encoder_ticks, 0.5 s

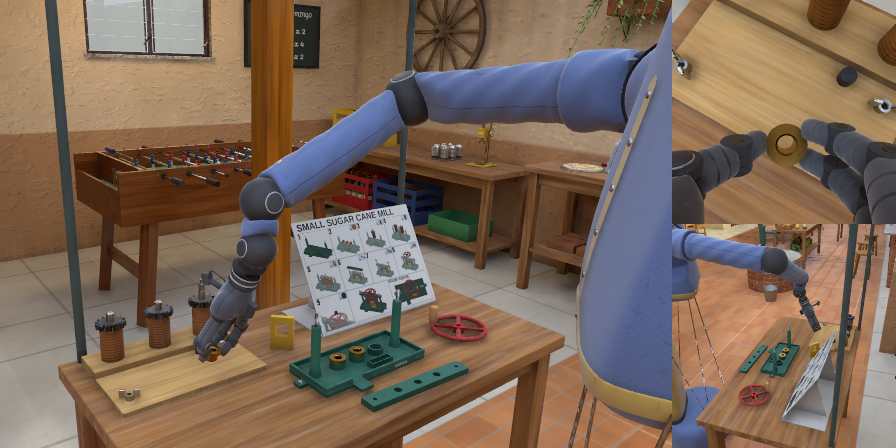R joints 86 35 -114 97 -52 -28 -118, 863 -185 82, 42 -2 -91, -7 -100 -1, 28, tips 0 -26 176, 15 24 178, -15 25 178. Torso joints 849. Base. Camera 220 802 685, 34 -90 -27, -93 -36 3
3029,2442,747,3150,1454,1725,703,28,0,-26,176,15,24,178,-15,25,178,849,0,0,2048

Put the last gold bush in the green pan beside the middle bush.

3018,2549,739,3304,1395,1541,978,13,0,-14,172,15,15,175,-15,15,175,848,0,0,2048
